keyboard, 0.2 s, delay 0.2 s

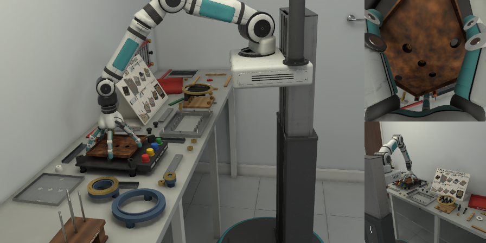R -326 668 1451, 0 100 0, -96 0 28, 158, tips 0 -109 134, 98 -31 138, 58 86 137, -58 87 137, -100 -32 137. Base. Camera 735, -3 37 93, 100 8 0

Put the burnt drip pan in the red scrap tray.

> d33 r4 s9
